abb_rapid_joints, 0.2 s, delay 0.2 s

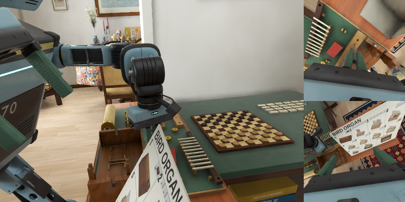R joints 131 74 -65 134 -83 95 -118, 402 -294 365, 49 11 -87, 3 -99 -11, 110. L joints 114 3 -90 76 -92 90 16, 515 -45 144, 1 0 -100, -84 -54 -1, 11. Torso joints 413. Base. Camera 561 -511 453, -8 93 -36, 100 7 -5
T_ROB_R: MoveAbsJ [130.6,73.5,-65.3,134.3,-82.7,95.0,-117.6], vmax, fine, tool0;
T_ROB_R: g_MoveTo 110.0;
T_ROB_L: MoveAbsJ [114.3,3.0,-90.0,76.2,-92.1,89.6,15.6], vmax, fine, tool0;
T_ROB_L: g_MoveTo 11.3;
Set_torso [413.5];
Set_base [0.0,0.0,0.0];

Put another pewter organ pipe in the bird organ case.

T_ROB_L: MoveAbsJ [113.5,3.0,-90.6,76.4,-92.7,88.9,15.8], vmax, fine, tool0;
T_ROB_L: g_MoveTo 0.0;
Set_base [-0.1,0.0,0.0];
